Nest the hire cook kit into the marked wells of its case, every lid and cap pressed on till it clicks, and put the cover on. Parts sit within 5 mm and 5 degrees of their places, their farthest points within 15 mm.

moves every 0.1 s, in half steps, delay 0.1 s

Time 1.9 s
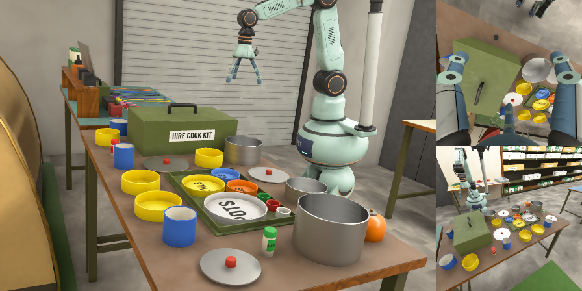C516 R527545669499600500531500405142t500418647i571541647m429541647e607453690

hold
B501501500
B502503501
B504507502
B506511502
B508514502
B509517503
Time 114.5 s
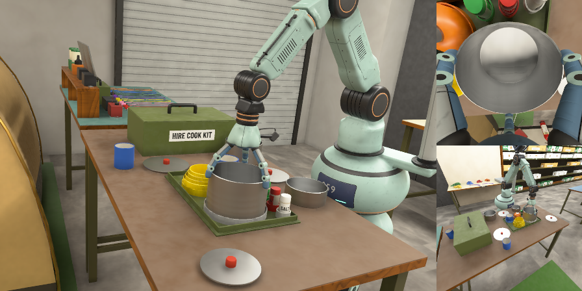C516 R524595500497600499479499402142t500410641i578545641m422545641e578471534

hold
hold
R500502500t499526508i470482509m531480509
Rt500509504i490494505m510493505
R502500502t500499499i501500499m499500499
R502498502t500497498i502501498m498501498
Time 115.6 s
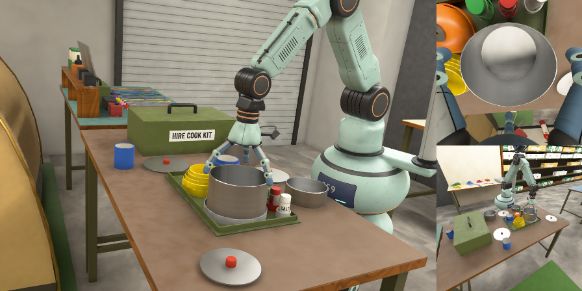C516 R524589500497600499479499402142t500399633i587550634m413550634e581468536

R500490500i499499501
Rt500501501
hold
R500500500t500506505i495497505m505497505
R499492492t500512509i489494509m510494509
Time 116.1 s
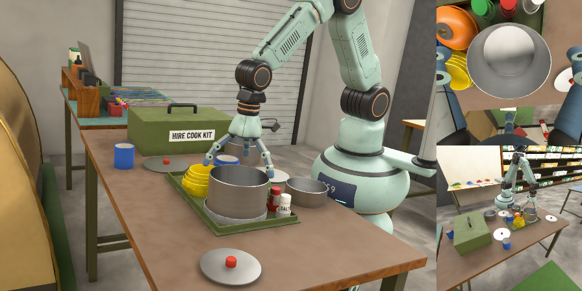C516 R524586500497600499479499402142t500401636i586549636m414549636e581468536

R498484478t500513509i488494509m511494509
R496486452t500512507i487493508m512493508
R496492428500500498500t500510504i488493504m513493505
R495500408t500508502i489494502m512493503
R493506398t500506501i489493501m510494501
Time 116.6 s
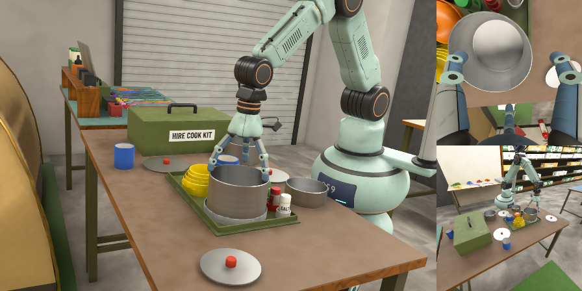C516 R523584485498600499479499402140t500420647i566538647m433539647e580472530

R493510396t500504500i490494500m510494500
R493510396t500505500i490494500m509495500
R493510396t500509500i490495500m509495500
R493514398498498498500t500510500i490494500m509495500
R493522398t500510500i490494500m509495500
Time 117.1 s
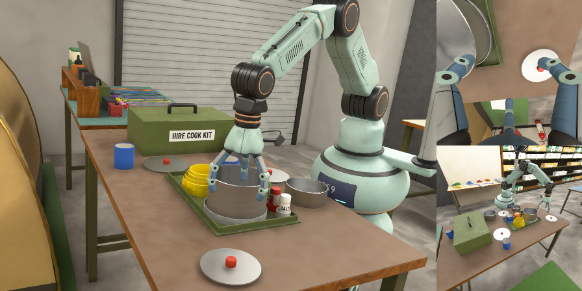C516 R521587456499600499480499402109t500432647i551529647m448530647e575487514

R494530402t500509500i490494500m509494500
R495544410t500508500i490494500m510494500
R495558422t500509500i490494500m510494500
R495568446t500509500i490494500m510494500
R497566468t500510500i489494500m511494500
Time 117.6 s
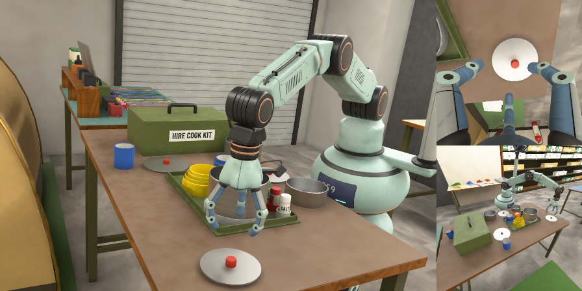C516 R519600434499600500480499402076t500446647i536520647m462522647e571512500

R498550488t500509500i489494500m511494500
R500532498500500500500t500511500i495497500m510494500
R500514500t500512500i495497500m505497500
Rt500513500m504498500
Rt500506499i498499499m502499499
